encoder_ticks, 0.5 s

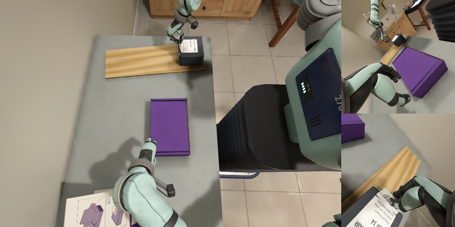R joints 73 90 -93 109 93 -54 52, 423 -388 912, -35 -2 -94, 94 5 -35, 0, tips 14 32 104, 21 40 105, 4 41 105. L joints 61 49 -50 87 123 -82 -26, 505 125 962, 0 0 -100, 0 100 0, 42, tips 13 -13 104, 18 -67 105, 3 -67 105. Torso joints 286. Base. Camera 445 182 1533, 1 -33 -94, -100 -3 0
2881,3076,993,3291,3109,1435,2642,0,14,32,104,21,40,105,4,41,105,2743,2600,1479,3033,3445,1111,1751,42,13,-13,104,18,-67,105,3,-67,105,286,0,0,2048

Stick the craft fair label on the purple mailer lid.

2882,3078,994,3295,3110,1433,2644,0,15,48,98,17,30,100,4,37,103,2742,2600,1479,3034,3444,1112,1751,42,13,-12,104,18,-67,105,3,-68,105,286,0,0,2048
